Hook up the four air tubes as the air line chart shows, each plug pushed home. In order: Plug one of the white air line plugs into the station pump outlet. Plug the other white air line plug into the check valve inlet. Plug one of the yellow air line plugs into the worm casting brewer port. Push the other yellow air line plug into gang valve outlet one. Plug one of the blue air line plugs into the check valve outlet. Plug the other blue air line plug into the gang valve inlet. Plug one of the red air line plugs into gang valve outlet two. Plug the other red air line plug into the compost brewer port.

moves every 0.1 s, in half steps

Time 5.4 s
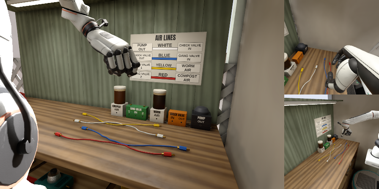C511 R480510398520593529583500444018t524539655i524595656m509562605r486557594l470555585e452432294

R502544499e500540502
R500548498e500540502
R500548498e500540502
R501542496e500540500
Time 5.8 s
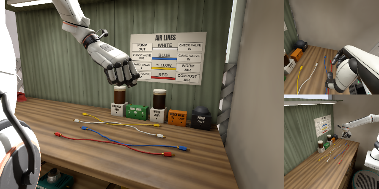C511 R480521398521593530583500444018t524539655i524595656m509562605r486557594l470555585e452440294

R503540497e500540500
R502534499e500540500
R500534498e500540500
R500538498e500542500
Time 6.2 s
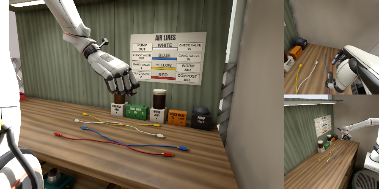C511 R480528398521593530583500444018t524539655i524595656m509562605r486557594l470555585e452449294

R500540498e500542500
R502540499e500542500
R500542498e500542500
R500540498e500542500
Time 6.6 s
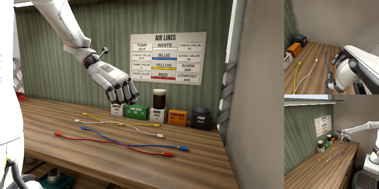C511 R480539398520593530583500444018t524539655i524595656m509562605r486557594l470555585e452459294

R500536498e500542500
R502528499e500540498
R502518499e500528498
hold
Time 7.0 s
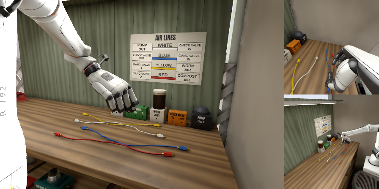C511 R480545398520593529583499444018t524539655i524595656m509562605r486557594l470555585e452467294

hold
hold
hold
hold
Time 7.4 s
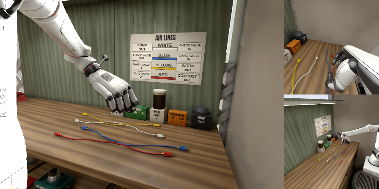C511 R480545398520593530583500444018t524539655i524595656m509562605r486557594l470555585e452467294

R513508513500506500500
R525518533500512500500
R537528552500518500500
R547532564500522500500
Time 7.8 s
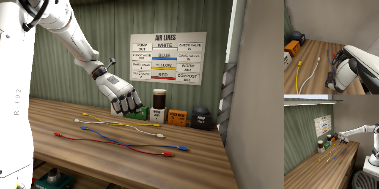C511 R486550406523593527576499435018t524539655i524595656m509562605r486557594l470555585e452469304

R554536570500524500500
R553536572502524500500
R550534569502522499500
R552534568502522499500
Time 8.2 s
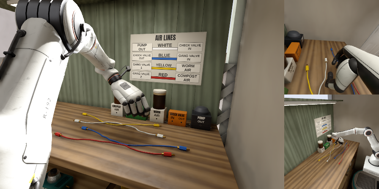C511 R498558422528594521563499422018t524539655i524595656m509562605r486557594l470555585e454480327

R552534568502524499500
R550532567502524499500
R542528557504518499500
R536522547504514499500
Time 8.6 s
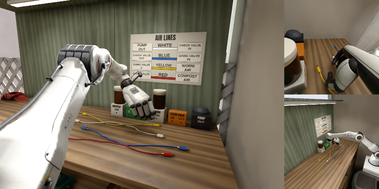C511 R508565436531594516548499413018t524539655i524595656m509562605r486557594l470555585e459499348

R524510530502508499500
R514506518502504499500
hold
hold
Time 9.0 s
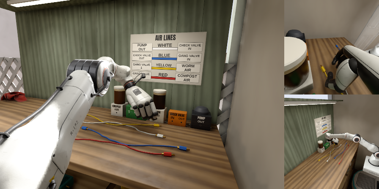C511 R510567439532593516545500411018t524539655i524595656m509562605r486557594l470555585e461508354

hold
hold
hold
R500496498
hold
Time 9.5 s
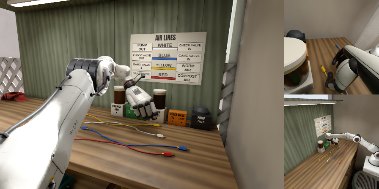C511 R510566439532593516546500411018t524539655i524595656m509562605r486557594l470555585e461507353

hold
hold
R513508499t500497500i500502500
R526518502500502500500
R536528504500504502500
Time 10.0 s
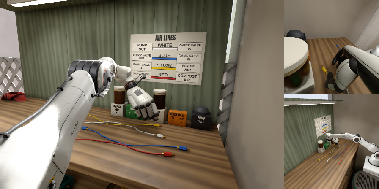C511 R512568440532593516546500411020t524537654i524596656m509562605r486557594l470555585e462509354

R538532505500504502500
R530532505502504500500
R518526504
R508518500
